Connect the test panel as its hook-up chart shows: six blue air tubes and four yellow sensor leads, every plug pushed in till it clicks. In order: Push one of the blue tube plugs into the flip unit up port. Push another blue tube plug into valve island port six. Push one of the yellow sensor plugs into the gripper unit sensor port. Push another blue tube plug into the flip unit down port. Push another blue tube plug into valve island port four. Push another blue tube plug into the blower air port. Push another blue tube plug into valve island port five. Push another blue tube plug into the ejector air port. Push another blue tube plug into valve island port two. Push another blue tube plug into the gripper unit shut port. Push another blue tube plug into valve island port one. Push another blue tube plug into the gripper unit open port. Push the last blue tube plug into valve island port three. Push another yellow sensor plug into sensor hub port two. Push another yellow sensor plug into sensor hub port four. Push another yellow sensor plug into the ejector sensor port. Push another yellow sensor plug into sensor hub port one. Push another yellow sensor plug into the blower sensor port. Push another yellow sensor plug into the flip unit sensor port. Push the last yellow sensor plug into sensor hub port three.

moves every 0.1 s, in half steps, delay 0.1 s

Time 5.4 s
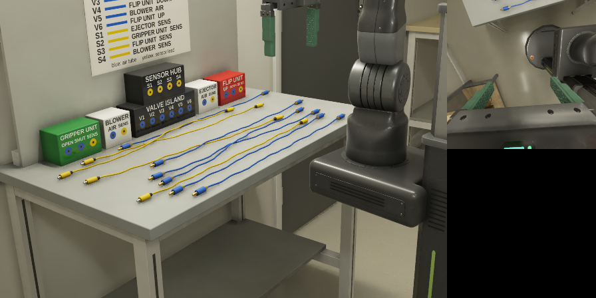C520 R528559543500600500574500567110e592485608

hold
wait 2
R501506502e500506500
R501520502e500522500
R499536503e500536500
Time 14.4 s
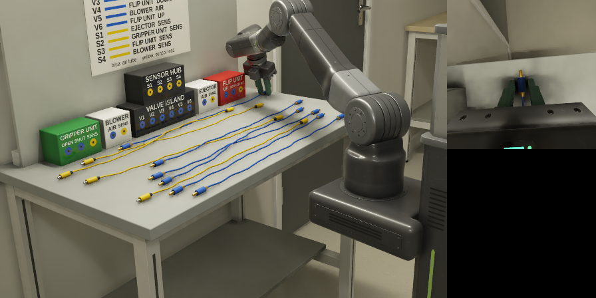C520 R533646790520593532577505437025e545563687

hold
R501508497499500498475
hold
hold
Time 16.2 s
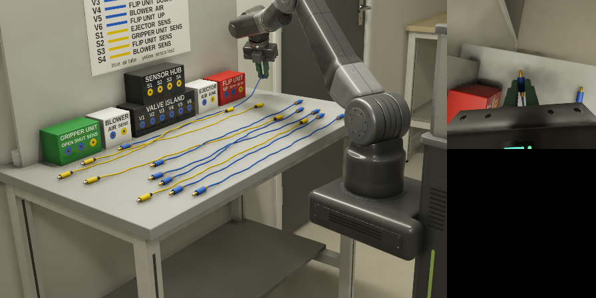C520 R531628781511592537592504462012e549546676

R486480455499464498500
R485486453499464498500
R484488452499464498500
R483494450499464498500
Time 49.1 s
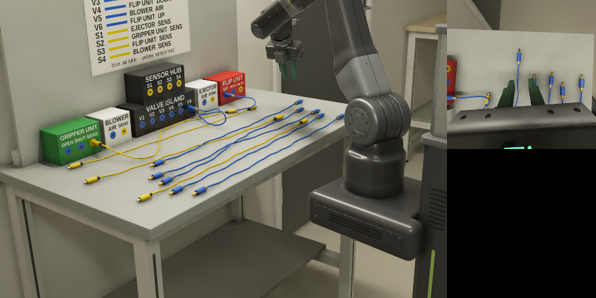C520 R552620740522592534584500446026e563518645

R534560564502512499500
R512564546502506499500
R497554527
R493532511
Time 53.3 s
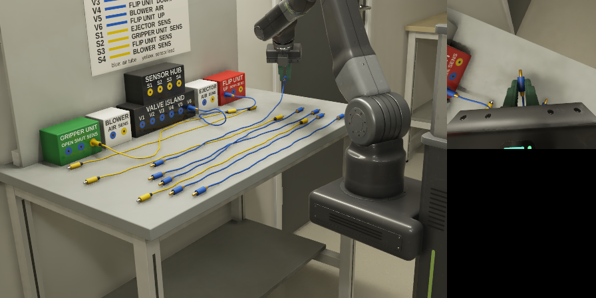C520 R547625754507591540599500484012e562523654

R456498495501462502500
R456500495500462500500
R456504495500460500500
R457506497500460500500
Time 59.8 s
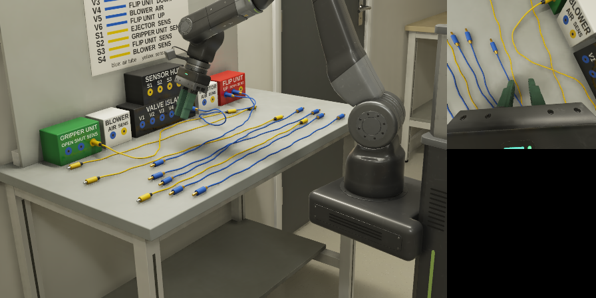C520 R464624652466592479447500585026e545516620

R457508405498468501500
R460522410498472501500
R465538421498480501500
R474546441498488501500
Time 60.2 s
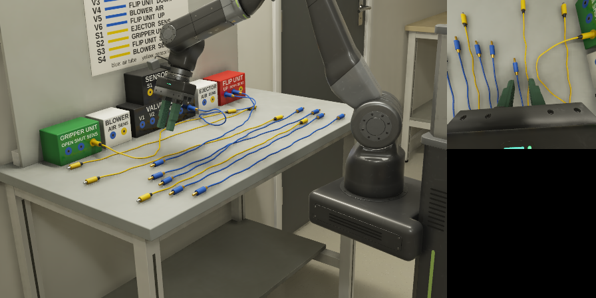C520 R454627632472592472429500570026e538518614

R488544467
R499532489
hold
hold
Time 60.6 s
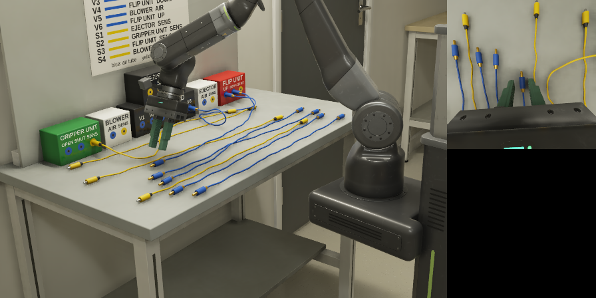C520 R450636624473591469425500566026e531522613

R502498499
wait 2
R504498500
R505498502
hold
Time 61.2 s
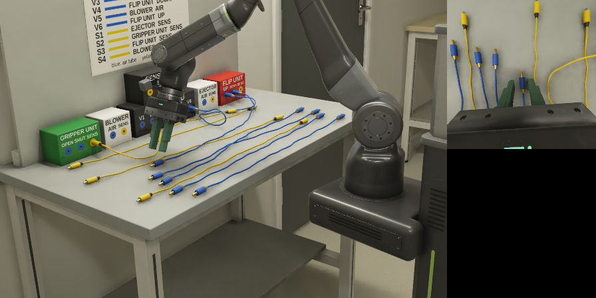C520 R451637624473591469425500567026e531522613

hold
hold
R503516501
R503534501
R503540501
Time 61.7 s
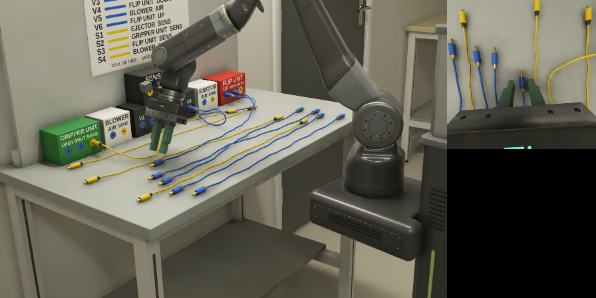C520 R451639624473591469425500567026e530522613

R503534501
R503524501
R503512501
R502504499
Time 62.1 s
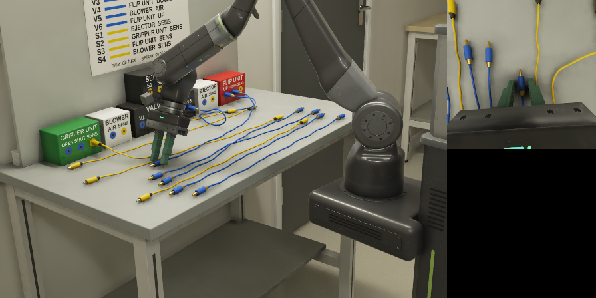C520 R451646624473591469425500567026e526525614

hold
hold
R503498501500500500474
hold
hold
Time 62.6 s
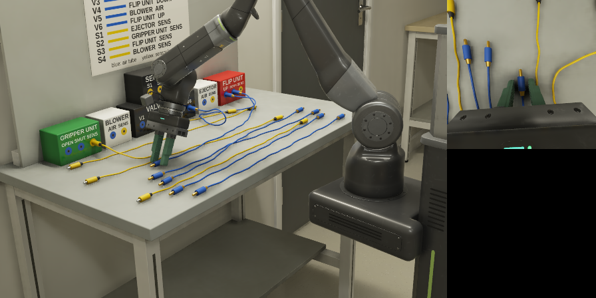C520 R451646624473591469425500567026e526526614

hold
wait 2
R502494499
R503478501
R505458504
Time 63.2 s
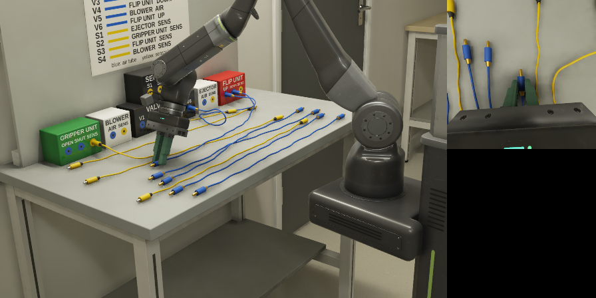C520 R451646624473591469425500567013e526525614

R510434517501508502500
R515420531500516500500
R521428541500526500500
R520448548500532500500
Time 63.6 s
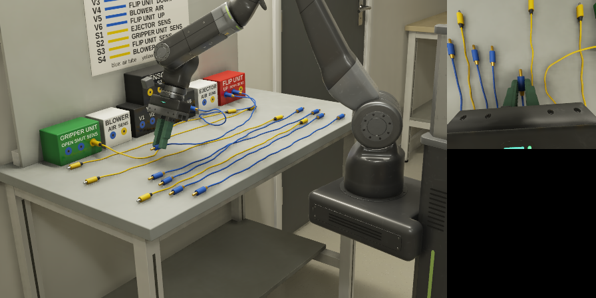C520 R452634628471591471429500571013e534520613

R523466556500536500500
R526476561500536500500
R527484563502536499500
R527490563502538499500
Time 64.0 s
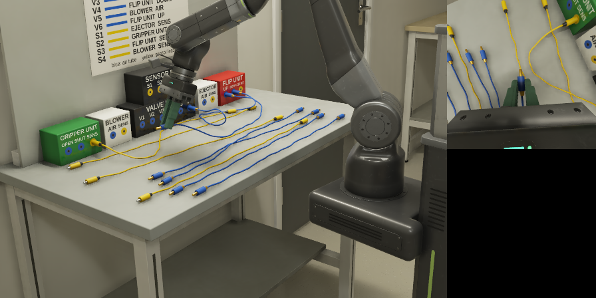C520 R456626639465591479449500586013e542516615

R528496565500538500500
R528498565500536500500
R528498565501536502500
R527498563503536501500
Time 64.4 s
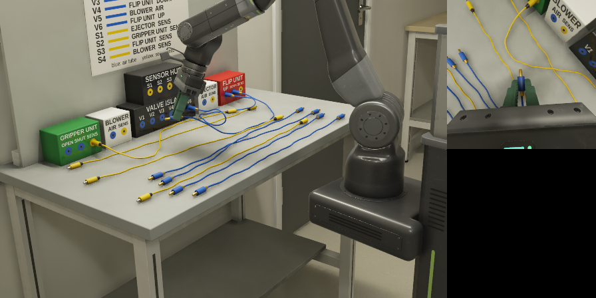C520 R462624653461591489475501597013e546515617

R527498563502536499500
R528498565500536500500
R528500565500538500500
R528500565500538500500
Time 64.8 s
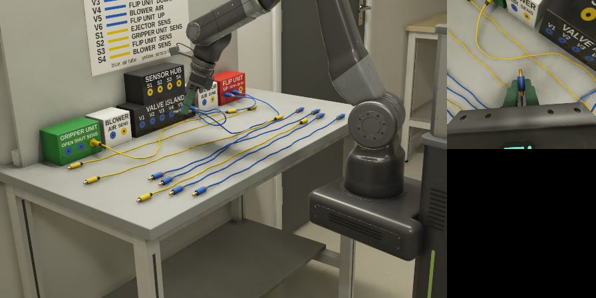C520 R467624667459591501502500600013e549514620

R525502564502536499500
R521506566503536501500
R519510565501536502500
R513518564500536500500
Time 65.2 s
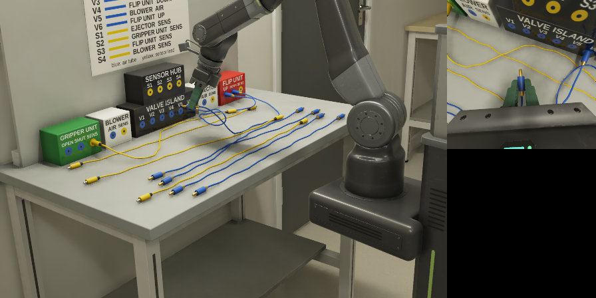C520 R472625681461591512529500596013e548515624

R502530556502538499500
R491540549502536499500
R472548544500532500500
R459550542501526502500
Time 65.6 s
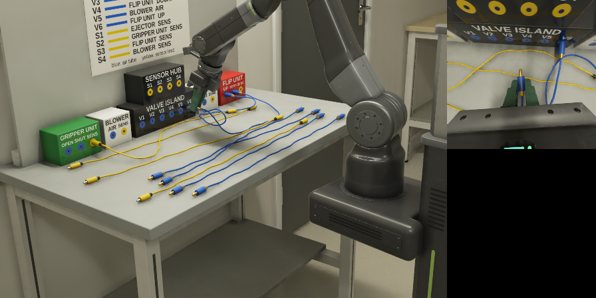C520 R472631694466591522554500584013e542519629

R458534535501514502500
R467514528
R483502514
hold
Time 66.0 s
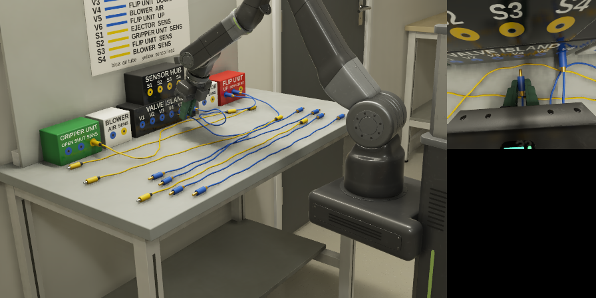C520 R464639702469591526564500577013e532527635

hold
hold
R492496507499500498500
R483496514498500497500
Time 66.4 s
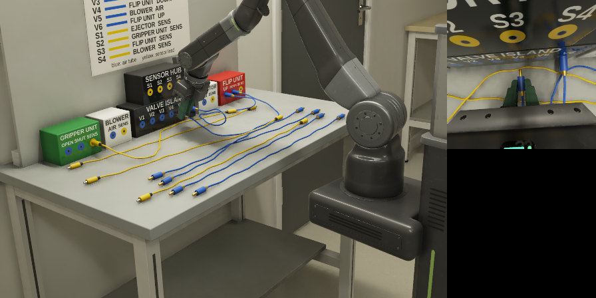C520 R463639703468591526564500577013e532527636

R481498515
R483498514
R486498515
R484498516
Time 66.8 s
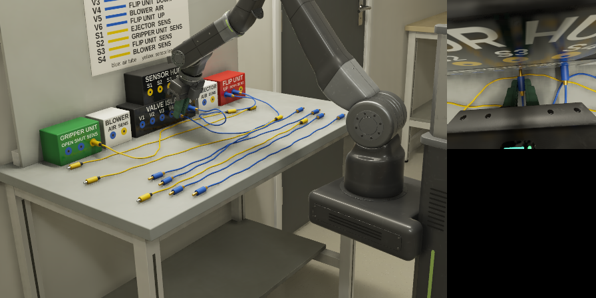C520 R459639706470592525564500577013e529530638

R482498517
R480498518
R483498514
hold
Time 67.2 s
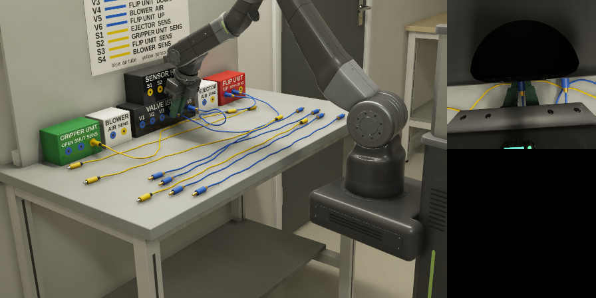C520 R457639708471593524564500577013e527532640

R496498505
R503498498
R505498497
hold
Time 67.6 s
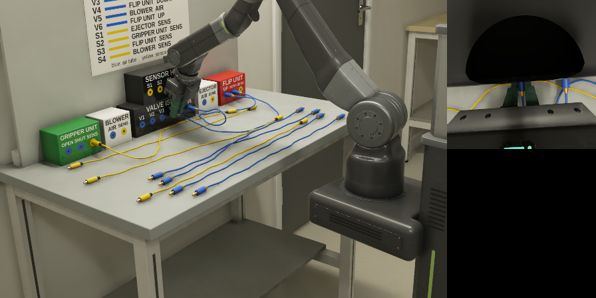C520 R457639708470592525564500577013e527532639

hold
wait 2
R503496498500500500513
hold
hold
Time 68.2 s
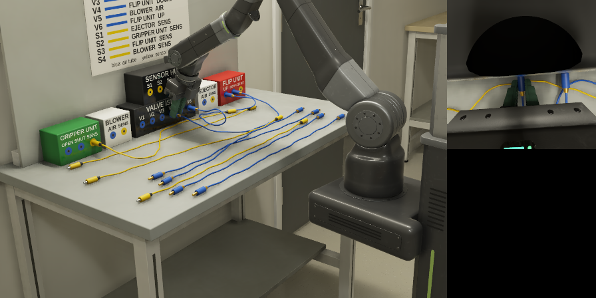C520 R457639708470592525564500577013e528532639

hold
R508492493
R518480483
R530462467500498500500
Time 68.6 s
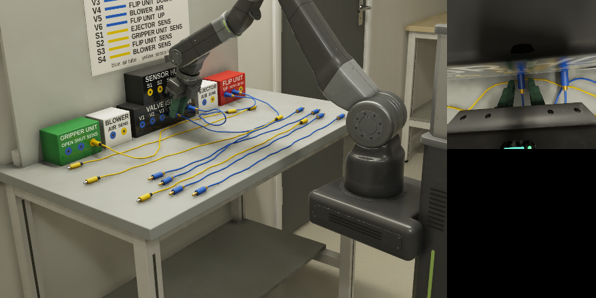C520 R458638707470592525564500577026e528531638

R539448451500494500500
R541446435500486500500
R537452424500476500500
R528460420500468500500
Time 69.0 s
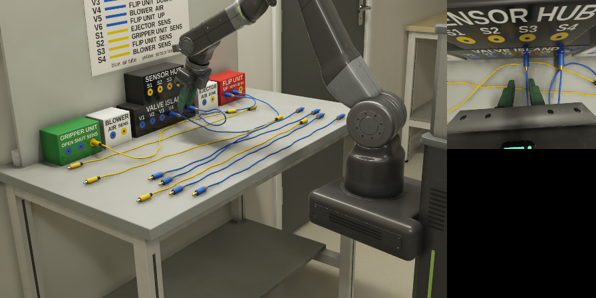C520 R466628695468592523558500582026e538522631

R518470418500464500500
R510480416500462500500
R505488415500462500500
R502494414497464499500
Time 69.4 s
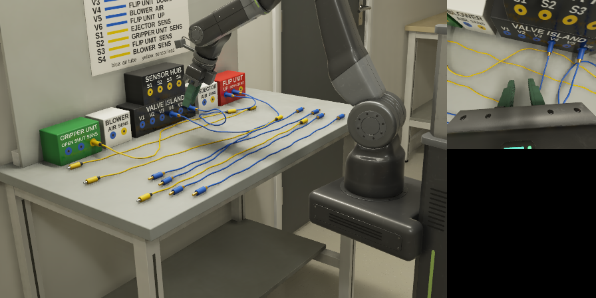C520 R469622678462592514534499594026e548515621

R499498413497464499500
R497498414500464500500
R496498415500462500500
R495498413498462501500
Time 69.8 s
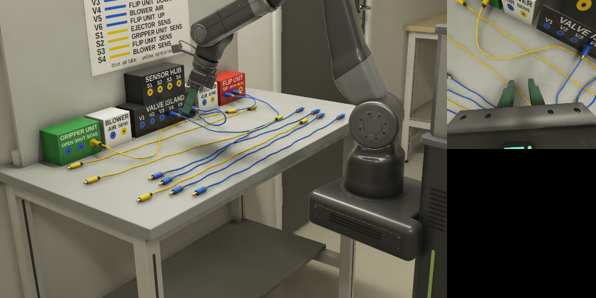C520 R469622659460592504508499600026e552512615

R495500413498464501500
R497500414500464500500
R497498414500464500500
R497498414498464501500
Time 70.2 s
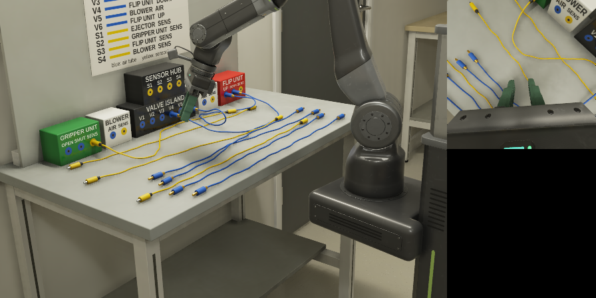C520 R467622641461592493480499598026e554511610

R496500415498462501500
R496500415500462500500
R496498412499464498500
R497498414497464499500
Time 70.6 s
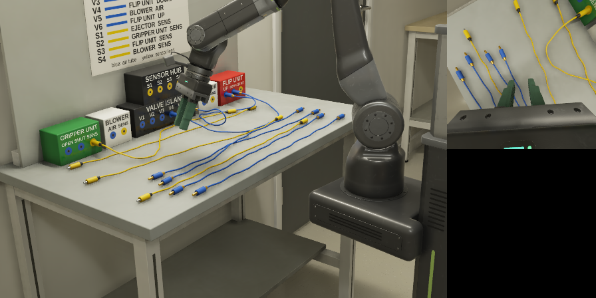C520 R466622622464592483454499589026e555510606

R496500415498464501500
R492506417498464501500
R489514416498462501500
R484532427498466501500
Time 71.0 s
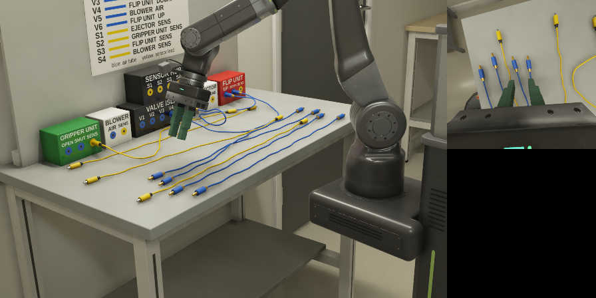C520 R465623604470592473432500573026e554511602

R476552442500472500500
R473558465500482500500
R478550489498492501500
R490532503498498501500
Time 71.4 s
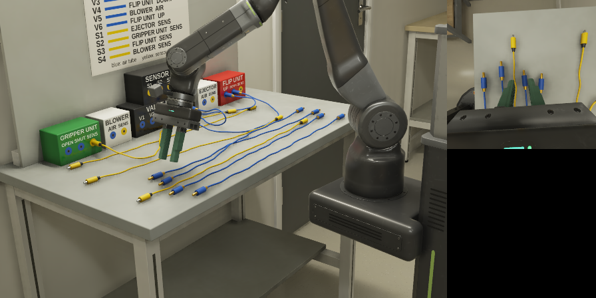C520 R459634593476592468420500560026e542515599

hold
R501500502
hold
hold
R501516502
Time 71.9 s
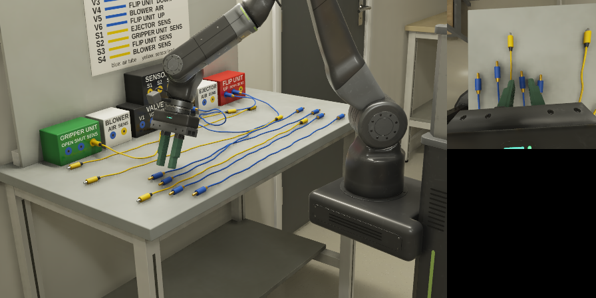C520 R458637593476591468420500560026e538517599

R499534503
R499542503
R501536502
R503524501
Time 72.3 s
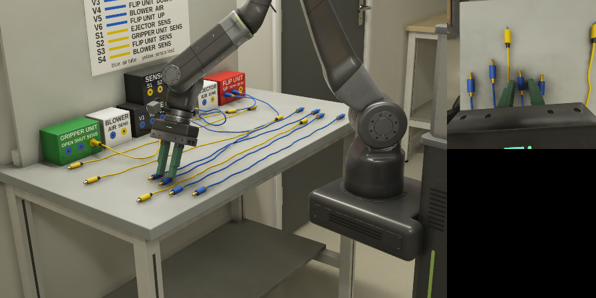C520 R458644594476591468420500560026e534519599

R503512501
R503504501
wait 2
R502498499500500500475
hold
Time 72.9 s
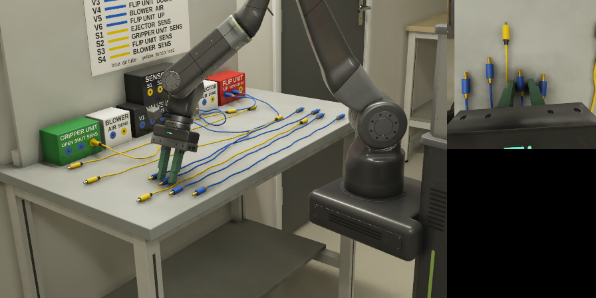C520 R458646594476591468420500560025e531521600

hold
hold
hold
hold
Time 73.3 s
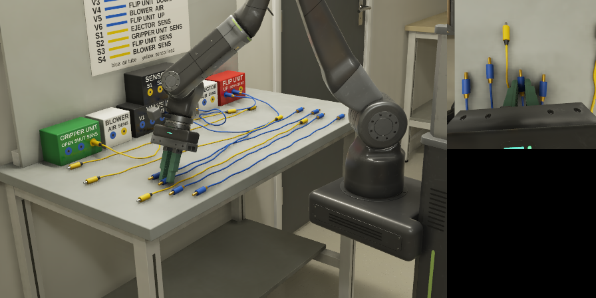C520 R458646594476591468420500560012e531521600

R501488502
R502468503
R499446510500504500500
R494428522500514500500
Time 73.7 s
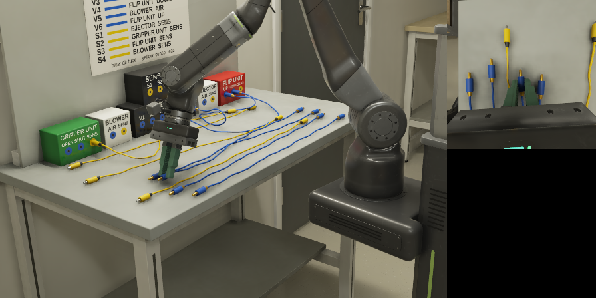C520 R458642594476591468420500560012e533520600

R490430531500526500500
R486444536500534500500
R484462541500536500500
R484472546500538500500
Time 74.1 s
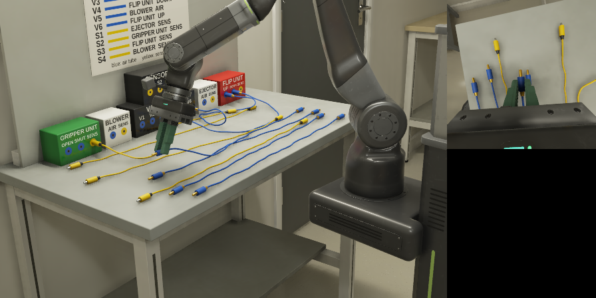C520 R455629601470591473434500575012e542515601

R484478548501538502500
R482482549501538502500
R481488552500538500500
R480494555500538500500
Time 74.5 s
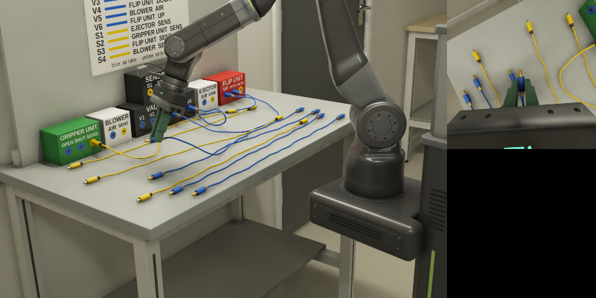C520 R451625611463591483457500590012e544514602

R480498555501538502500
R481498552501538502500
R481498552500538500500
R481500552500538500500
